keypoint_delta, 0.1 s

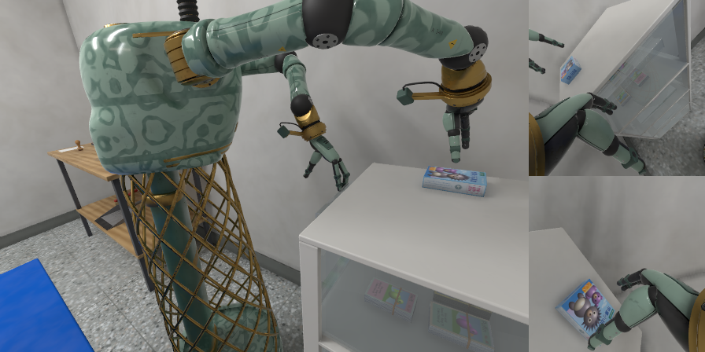R 361 157 457, 13 99 -11, 63 1 78, 81, tips 13 -10 103, 18 89 104, 3 89 105. L 132 256 592, -14 98 11, -77 -18 61, 81, tips 13 10 103, 18 -89 104, 3 -89 105. Camera 446, -3 36 93, 100 9 0

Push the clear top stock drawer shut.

R499499502501501501500501501t500500500i500500500m500500500 L503500499502501499502500499t500500500m500496499
